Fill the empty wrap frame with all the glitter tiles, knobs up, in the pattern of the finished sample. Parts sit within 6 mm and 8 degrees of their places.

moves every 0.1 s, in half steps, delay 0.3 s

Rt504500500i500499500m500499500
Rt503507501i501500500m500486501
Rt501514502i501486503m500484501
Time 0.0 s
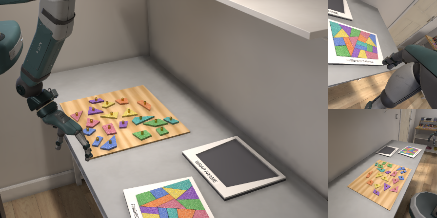C527 R425682543500600501589500454096t515488623i521606624m504606625e436552533

Rt499517502i502484504m499487502
Rt500518501i503484503m499485499
Rt501515499i501484501m500485498
Ri500484501m501485498
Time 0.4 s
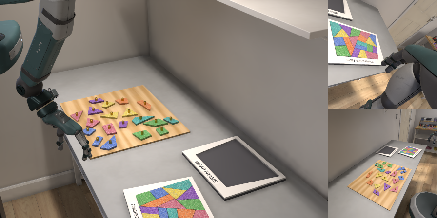C527 R425682543500600500589500454083t517498625i522598626m504593626e436552533

Ri499484499m501485496
Ri499484498m501486495
Ri498485497m501486494
Ri498485496m500487494
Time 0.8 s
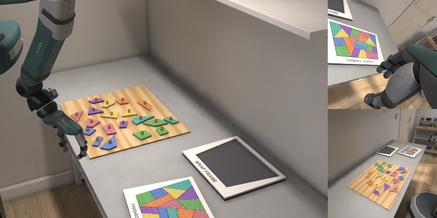C527 R425682543500600500589500454047t518515624i524577629m504575625e436552533

Ri498485495m500488493
Ri499486494m500488492
Ri499489495m500489492
R506496502500498500500i499493496m500490491
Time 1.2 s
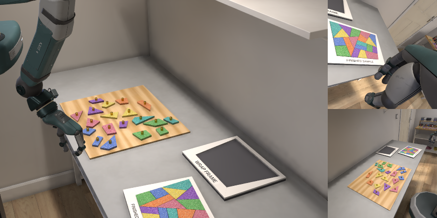C527 R425682543500600500589500454027t518516624i521557625m505557617e436552533

R516492504497492501500m501490491
R545478512494478504500m500491490
R584458527489460507500m500492490
R616436543483444506500m500493490
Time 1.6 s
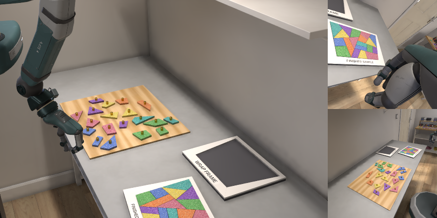C527 R426682543500600500589500455013t518515624i520544619m505544606e436551534

R632420560476432506500m500494489
R626412575474428507500m500494489
R612408584474428507500m500496490
R589408593473430505500m500498492
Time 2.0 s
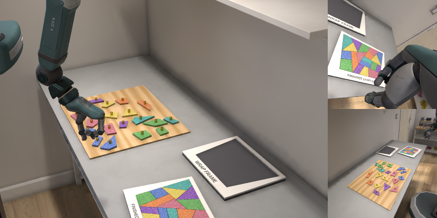C527 R444672549497599490599501485008t518515624i520543618m505533594e435535547

R569408600473432503500m500500494
R546410607474432501500m500501495
R524412613473430498500m500502496
R500412621474428497500m500502496
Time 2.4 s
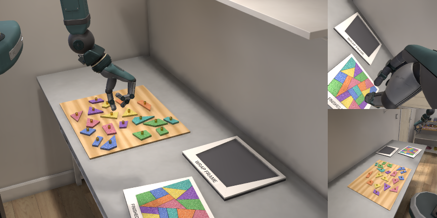C527 R468650568506594468591509541006t518515624i520543618m505529580e420511570

R477414630474426497500m500502496
R452414636474424495500m500502496
R433416639475422493500m500502496
R422424629479426492500m500502497
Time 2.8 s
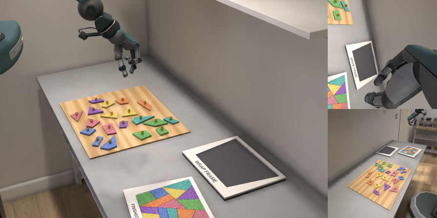C527 R471633588524587458564518575007t518515624i520543618m505531576e408502578

R420436613481434493500m500503497
R435456583487452495500m500503497
R460476551494472498500m500503497
R482492525498488499500m500503497
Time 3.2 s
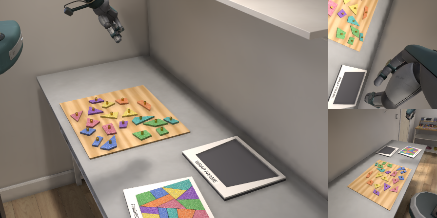C527 R459615615551578464519531593008t518515624i520543618m505533571e387493583

Rm500503497
R497502503m500503497
hold
hold
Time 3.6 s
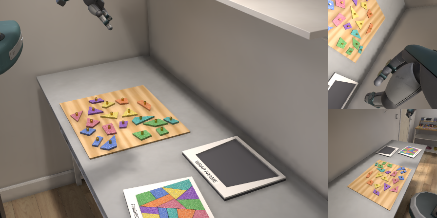C527 R452610624559575471501536593010t518515624i520543618m505538567e378490581

hold
hold
R500504500
R500512500e500512500
R500520500e498522499
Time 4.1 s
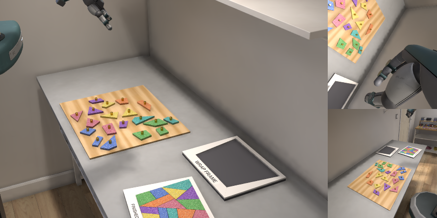C527 R452611624559575471501535594012t518515624i520543618m505540564e378491581

R500526500e496528499
R500532500e498534499
R500540500e500540500
R500546500e504544501
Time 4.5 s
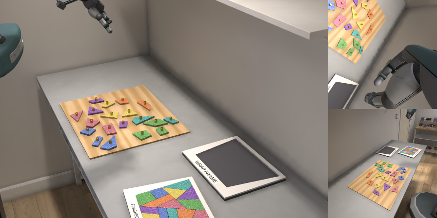C527 R452614624559575471501535594012t518515624i520543618m505540564e378493582

R500552500e509544505
R500550500e507544505
R500544500e502542501
R500540500e498542499
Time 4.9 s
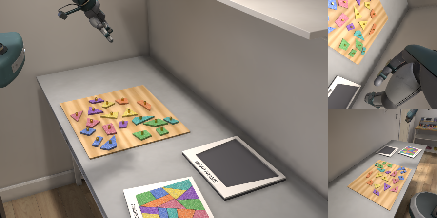C527 R452623624559575471501535594012t518515624i520543618m505540564e378501582

R500542500e500542500
R500542500e498542499
R500542500e498542499
R500544500e500542500
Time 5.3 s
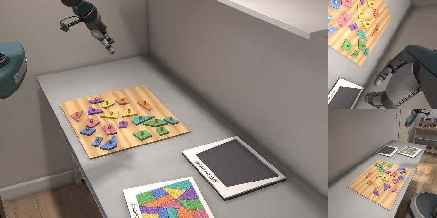C527 R452632624559575471501535594012t518515624i520543618m505540564e379510582

R500542500e500542500
R500542500e500542500
R500542500e498542499
R498540499e498542499
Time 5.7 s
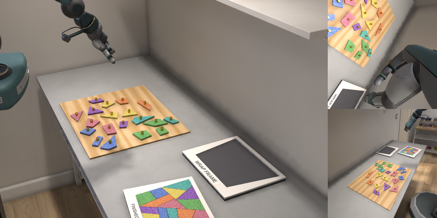C527 R452642624559575471501535594012t518515624i520543618m505540564e379519583

R498540499e498542499
R500544500e502542501
R500544500e502544501
R500540500e498542499
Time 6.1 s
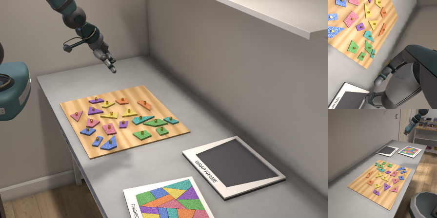C527 R452650624559575471501535594012t518515624i520543618m505540564e379528582

R500540500e498542499
R500542500e500544500
R500542500e500544500
R500544500e500542500
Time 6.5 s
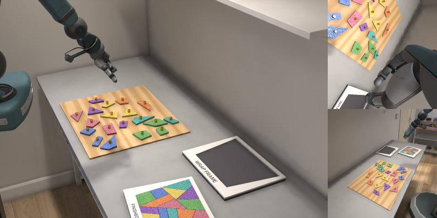C527 R452659624559575471501535594012t518515624i520543618m505540564e379537582

R500542500e500542500
R500542500e500542500
R500540500e500542500
R500542500e500542500
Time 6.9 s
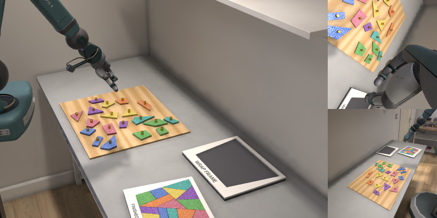C527 R452668624559575471501535594012t518515624i520543618m505540564e379546582

R500542500e498542499
R500542500e498544499
R500544500e500544500
R500542500e500544500
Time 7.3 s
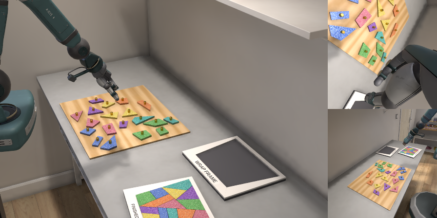C527 R452677624559575471501535594012t518515624i520543618m505540564e379555583

R500542500e500542500
R500542500e500542500
R500542500e498542499
R500536500e493542495
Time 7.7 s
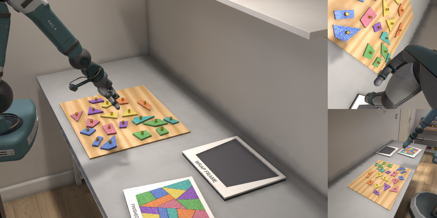C527 R452686624559575471501535594012t518515624i520543618m505540564e379564582

R500528500e490538492
R500520500e493526495
R500514500e498514499
hold
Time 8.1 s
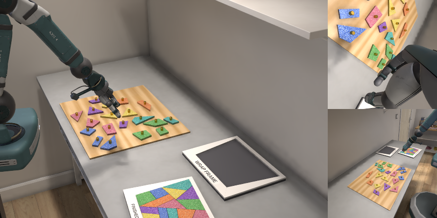C527 R452694624559575471501535594012t518515624i520543618m505540564e379573582

hold
hold
B504500500
B514500500
